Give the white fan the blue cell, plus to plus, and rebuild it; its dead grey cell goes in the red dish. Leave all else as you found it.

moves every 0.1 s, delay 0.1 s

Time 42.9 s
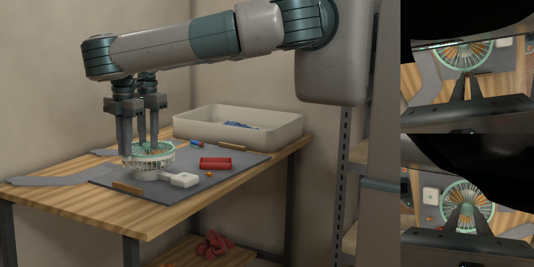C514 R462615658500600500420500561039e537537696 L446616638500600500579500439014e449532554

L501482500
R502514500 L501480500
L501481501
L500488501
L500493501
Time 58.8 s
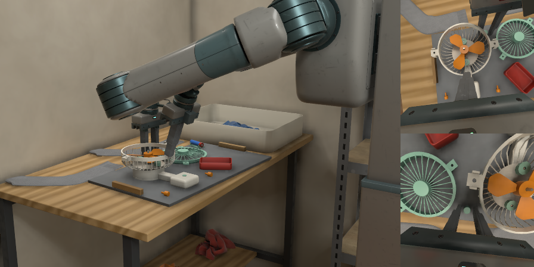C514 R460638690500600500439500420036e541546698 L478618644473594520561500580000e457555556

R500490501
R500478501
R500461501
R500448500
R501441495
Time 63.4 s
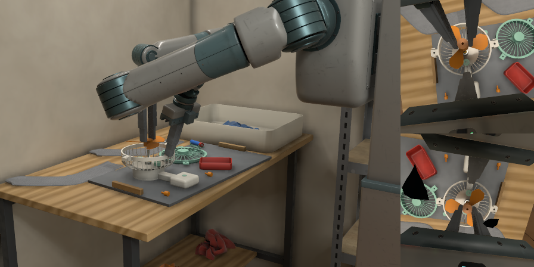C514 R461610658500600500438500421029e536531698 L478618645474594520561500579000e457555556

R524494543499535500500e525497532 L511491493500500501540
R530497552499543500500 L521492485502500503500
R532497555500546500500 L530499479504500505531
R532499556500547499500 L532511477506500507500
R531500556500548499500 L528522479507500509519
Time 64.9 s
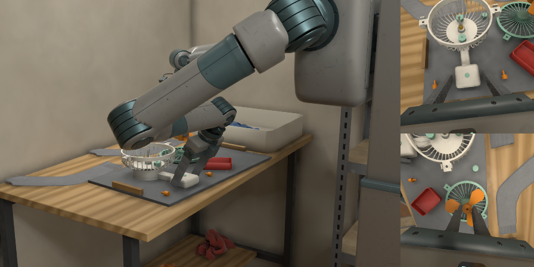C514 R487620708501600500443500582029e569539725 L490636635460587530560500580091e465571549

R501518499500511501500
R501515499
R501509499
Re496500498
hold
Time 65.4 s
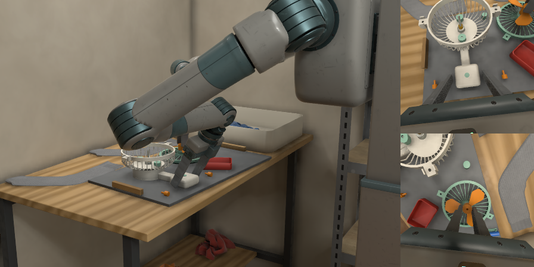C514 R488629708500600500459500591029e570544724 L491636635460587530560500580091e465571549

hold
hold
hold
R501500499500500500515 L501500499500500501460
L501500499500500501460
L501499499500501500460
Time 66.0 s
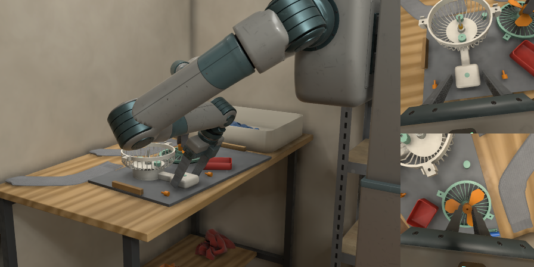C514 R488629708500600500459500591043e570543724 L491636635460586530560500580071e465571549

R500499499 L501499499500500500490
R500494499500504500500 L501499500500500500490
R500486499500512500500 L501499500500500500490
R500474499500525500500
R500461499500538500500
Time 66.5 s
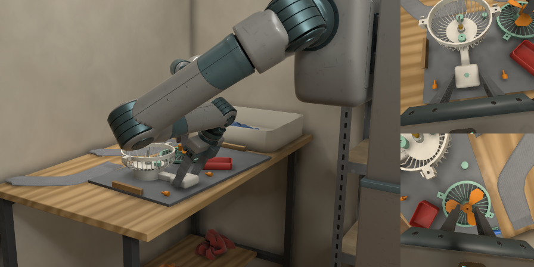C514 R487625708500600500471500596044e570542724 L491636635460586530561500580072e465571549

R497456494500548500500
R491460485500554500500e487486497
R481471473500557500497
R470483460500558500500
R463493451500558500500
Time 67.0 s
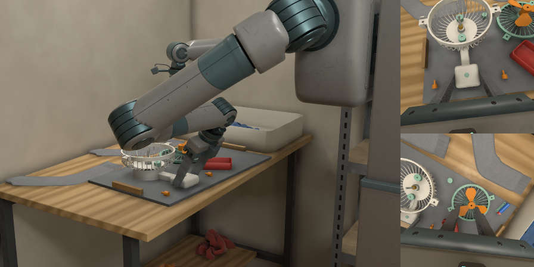C514 R482611701500600500546500589041e564538722 L491636635460586530560500580072e465571549

R460498447500558500500
R460499446500557500495
R460499446500557500500e454507454
R460499446500558500500e456505451
R460499446500558501500e456504448
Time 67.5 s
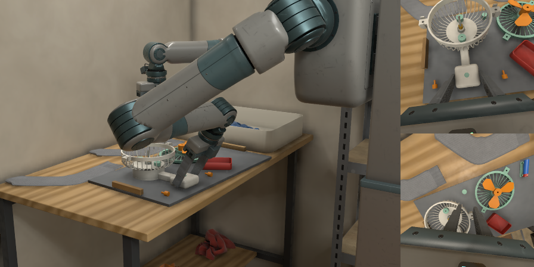C514 R466611680501600500595499533036e548541709 L491636635460586530560500580072e465571549

R465504453500555501500e464506451
R475511465500550501500e475509461
R485516479500541501497
R494517490500531501500
R498513497500520501500
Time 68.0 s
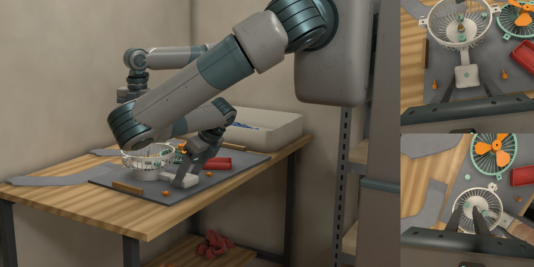C514 R453615664501600500590499457033e534545689 L490636635460586530561500579072e465571549

hold
hold
hold
R502499500
hold
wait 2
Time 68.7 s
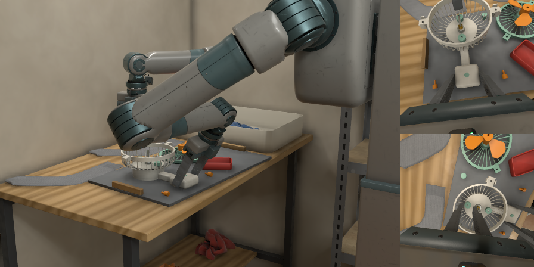C514 R453617664500600500586500449033e535546689 L491636635460586530561500579072e465571549

hold
hold
R502498499
R503498499
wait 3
R502507499500500500503
R502515499500500500505
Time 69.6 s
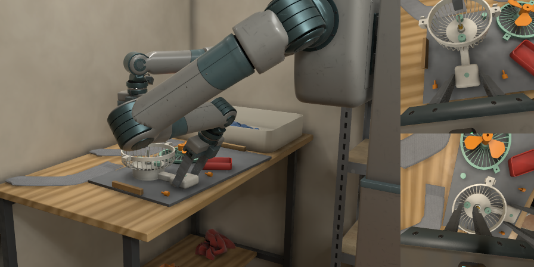C514 R453617664500600500586500449033e535546689 L491636635460586530561500579072e465571549

R502522498
R502523499
R502520499
R502516500
R501509500
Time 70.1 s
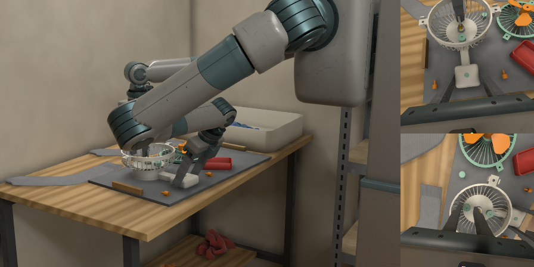C514 R454626663500600500586500449038e535551687 L491636635460586530561500579072e465571549

hold
hold
hold
hold
R502498500500501500476
hold
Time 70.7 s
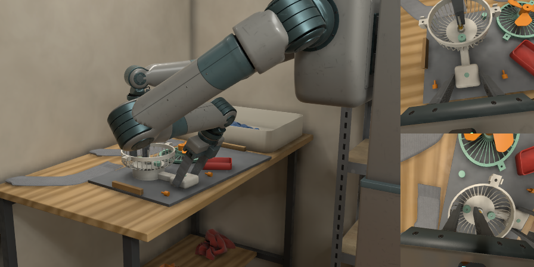C514 R454628664500600500586500449033e535552686 L491636635460586530561500579072e465571549

R502497499500500500500
R502497499500496500500
R502497499500476500500
R502497499500454500500e497491501
R502497499500437500500
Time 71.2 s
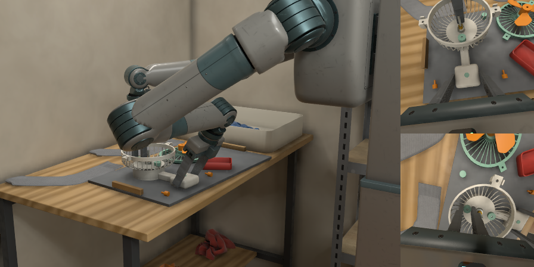C514 R453627664500600500592500461024e535551687 L491636635460586531561500579072e465571549

R502497499500430500500
R502498499500428500500
R502498499500428500500e496490500
R502498499500428500500
R502497499500428500500
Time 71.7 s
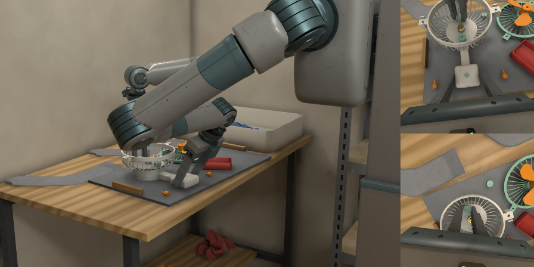C514 R454627664500600500587500549024e535548688 L491636635460586530561500579072e465571549

R502497499500428500500
R501497499500428500500e496492499
R501497499500428500500
R501497499500428500500
R502498499500428500500
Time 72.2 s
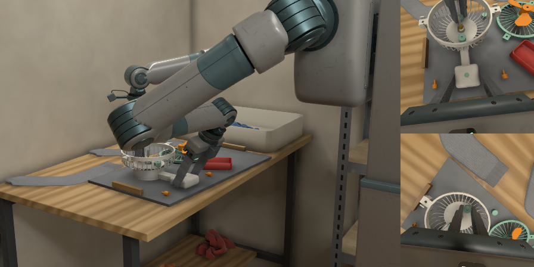C514 R453627664500600500499500600024e534544689 L491636635460586530561500580072e465571549

R502498500500428500500e496492499
R502498499500428500500
R502497499500428500500
R502497499500428500500
R502497499500428500500
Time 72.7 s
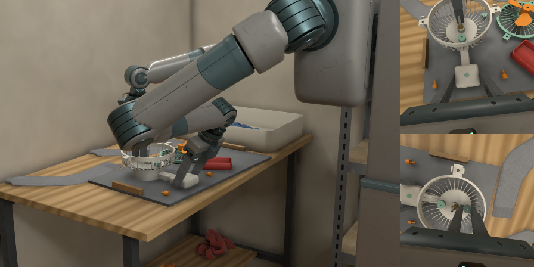C514 R453627664500600500413500548024e533542689 L491636635460586530561500580072e465571549

R502498499500428499500e496494496
R502498499500428499500
R502498499500428500500
R502497499500428500500
R502497499500428500500e496496497
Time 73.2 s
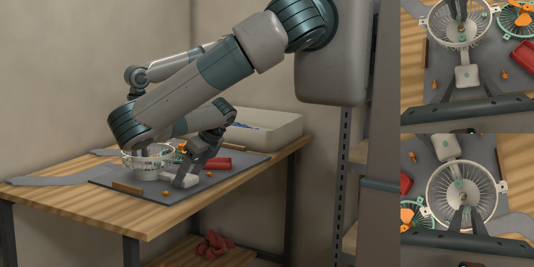C514 R453627664500600500421500439024e533540690 L491636635460586531561500580072e465571549

R502497499500428500500
R502497499500429500500
R502498499500447500500
R502498499500470500500
hold
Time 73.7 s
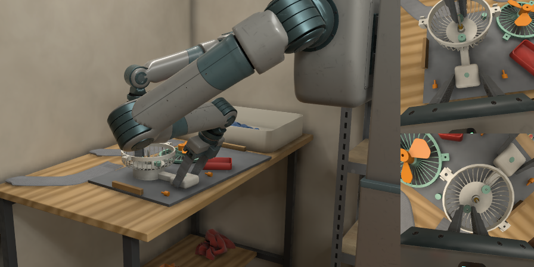C514 R453627664500600500499500400024e532538690 L491636635460586531561500579072e465571549

hold
hold
hold
R502497499500524500510e498500497
R502497499500547500500
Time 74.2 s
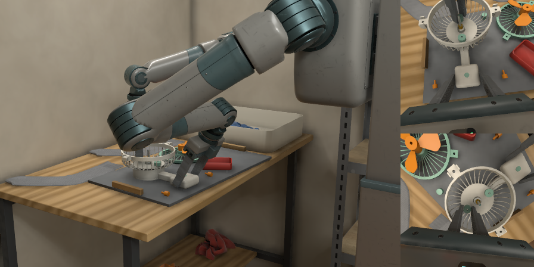C514 R453627664500600500509500400024e532538690 L491636635460586531561500579072e465571549

R502498500500565500500e497502496
R502499500500570500500
R501499500500572500500
R501499500500572500500e499504496
R501500500500572500500
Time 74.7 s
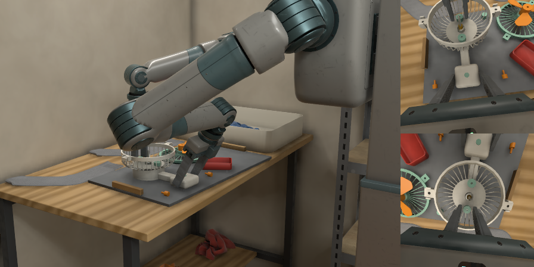C514 R454627663500600500432500427034e533539689 L491636635460587530561500579072e465571549

R501499500500572500500
R502499500500572500500
R502499500500572500500e500505497
R502499501500572500500
R501499500500572500500
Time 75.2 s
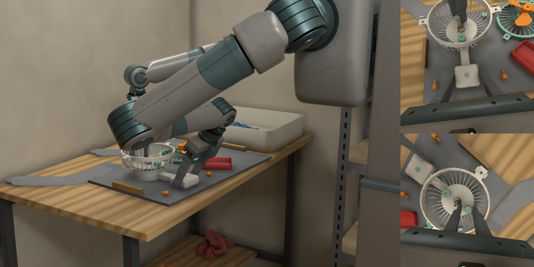C514 R454627663500600500406500534034e533541689 L491636635460587530561500579072e465571549

R501499500500572500500
R502499500500572500500e500505497
R502498500500572500500
R502498500500572500500
R501499500500572500500
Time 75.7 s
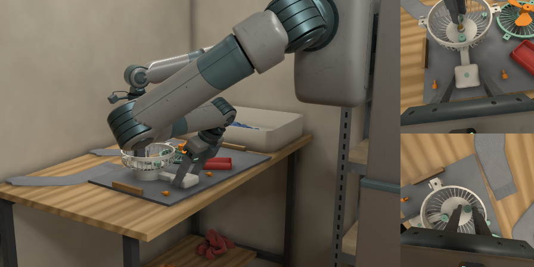C514 R454627664500600500473500596034e534543689 L491636635460587530561500579072e465571549

R501499500500572500500e500506496
R501500500500572500500
R501499500500571500500
R502499500500572500500
R502498499500572500500e500507496
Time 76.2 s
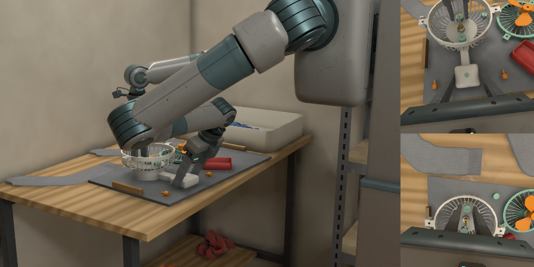C514 R453627664500600500578500563034e535547688 L491636635460587530561500579072e465571549

R502499500500572500500
R501499500500572500500
R501499500500570500500
R501499500500553500500e500505495
R502499500501528500480
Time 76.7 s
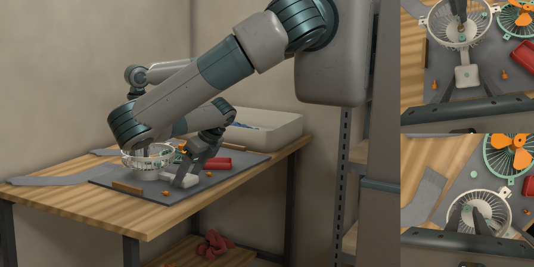C514 R454627663500600500593500464034e535551687 L491636635460587530561500579072e465571549

R501499500501492501500
R501499500500461501500
R502499499500440500500
R502498499500431500500e496491501
R502498499500428500500
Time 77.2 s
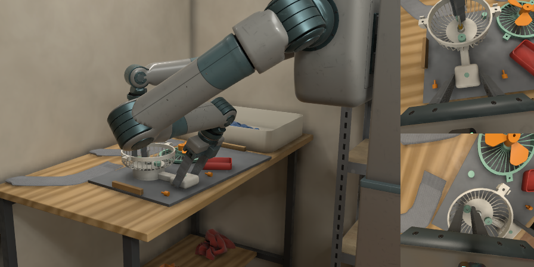C514 R453627664500600500599500484023e535550687 L491636635460587530561500580072e465571549

R502498499500427500500
R502498499500427500500
R502498499500428500500e495491499
R502498499500428500500
R502498499500428500500
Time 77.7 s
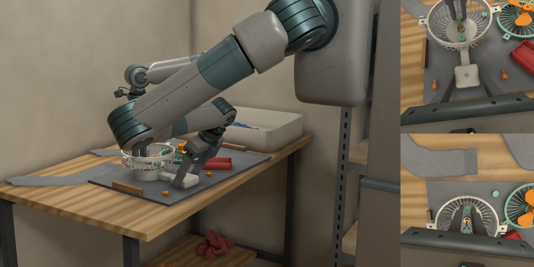C514 R453627664500600500562500578023e535546689 L491636635460587530561500580072e465571549

R502498499500428500500
R502498499500428500500e495492498
R502498499500428500500
R502498499501428500500
R502498499501428500500
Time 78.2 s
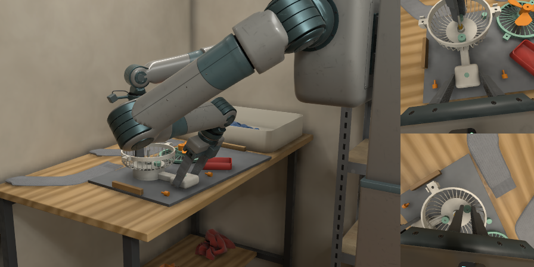C514 R453627664500600500453500588023e534542689 L491636635460587530561500580072e465571549

R502498499501428500500e496494497
R502498499500428500500
R502498499500428500500
R502499499500428500500
R502498499500427500500e497495498
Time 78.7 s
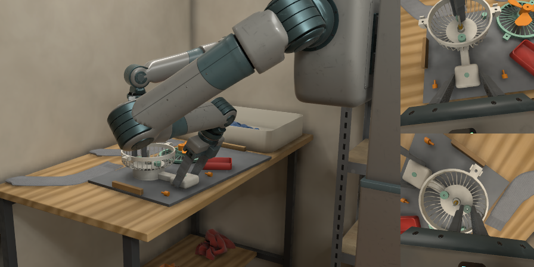C514 R453627664500600500401500513023e533541689 L491636635460587530561500580072e465571549

R502498499500427500500
R502498499500428500500
R502498499500428500500e498496498
R502498499500428500500
R502498499500428500500
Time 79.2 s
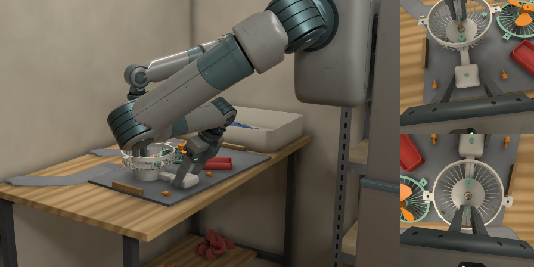C514 R453627664500600500440500420023e533539690 L491636635460587530561500579072e465571549

R502498499500443500500
R502498499500465500500
hold
hold
hold
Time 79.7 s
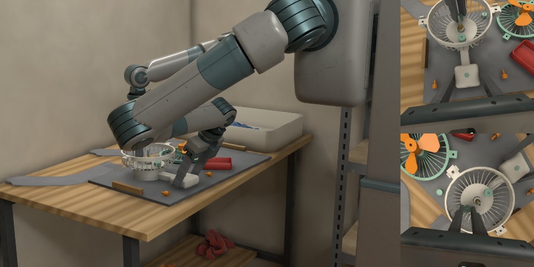C514 R453627664500600500509500400023e532538690 L491636635460587530561500580072e465571549

hold
R502498499500524500511e498499497
R502498499500548500500
R501498500500565500500
R501499500500570500500e499504496
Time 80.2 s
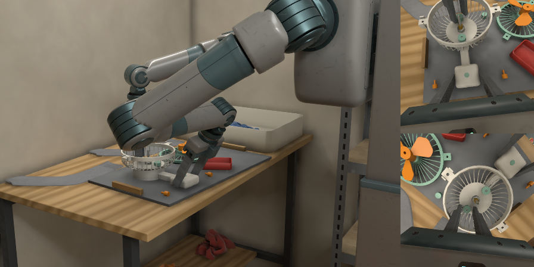C514 R454626663500600500487500401034e532538690 L491636635460587530561500579072e465571549

R501500500500572500500
R502500500500572500500
R502499500500572500500e500505497
R502499501500572500500
R501498500500572500500
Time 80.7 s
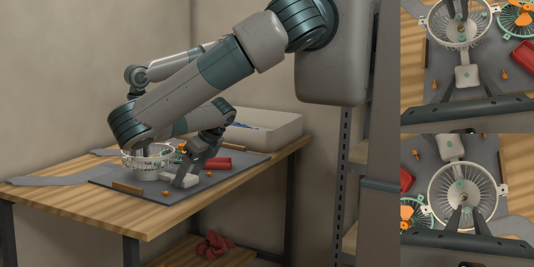C514 R454627663500600500408500461034e533540689 L491636635460587530561500579072e465571549

R501499500500572500500e499506496
R501499500500572500500
R501499500500572500500e499504497
R502499500500572500500
R502499500500572500500
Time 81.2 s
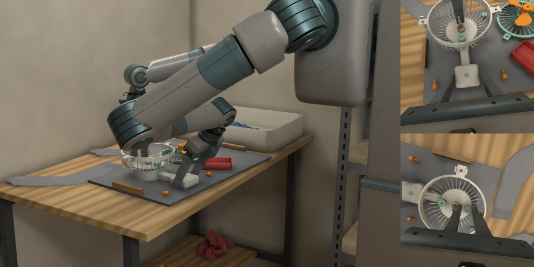C514 R453627663500600500421500562034e533542689 L491636635460587530561500579072e465571549

R502499500500572500500e499506496
R501499500500572500500
R501499500500572500500
R501499500500572500500
R502500500500572500500e500506496
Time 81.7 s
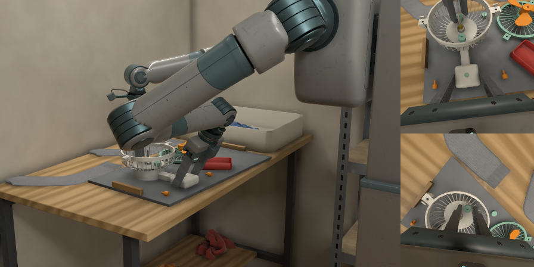C514 R453627664500600500526500597034e534545689 L491636635460587530561500580072e465571549

R502499500500572500500
R501499500500572500500
R501499500500572500500
R501499500500572500500e500508495
R502499499500571500500
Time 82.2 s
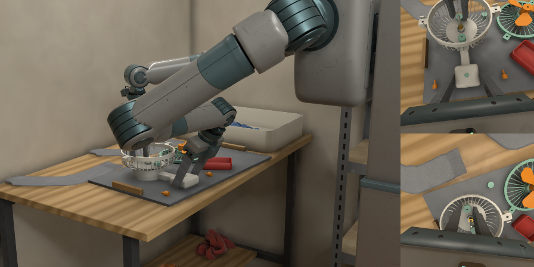C514 R453627664500600500594500535034e535547688 L491636635460587530561500580072e465571549

R501499500500570500500
R502499500500553500500
R502499500501529500481
R502499500501492501500e498497500
R502499499500461500500
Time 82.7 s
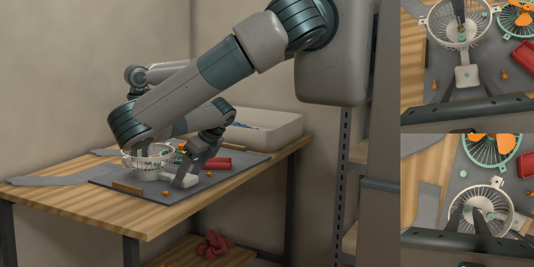C514 R453627664500600500587500451024e535551687 L491636635460587530561500579072e465571549

R502498499500440500500
R502498499500431500500
R502498499500428500500e497490501
R502498499500427500500
R502498499500427500500
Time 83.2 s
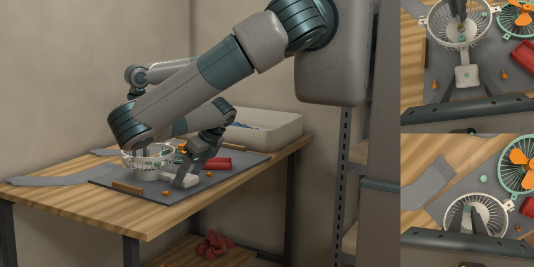C514 R453627664500600500597500525023e535548688 L491636635460587530561500579072e465571549

R502498499500428500500
R502498499500428499500e496492498
R502498499500428499500
R502498499500428499500
R502498499500428500500e496492499
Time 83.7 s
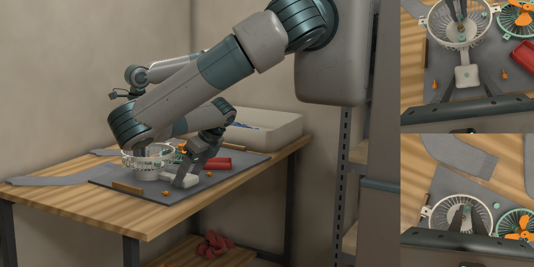C514 R454627664500600500514500599023e534544689 L491636635460587530561500580072e465571549

R502498499500428500500
R502498499500428500500
R502498499500428500500
R502498499500428500500e497494498
R502498499500428500500
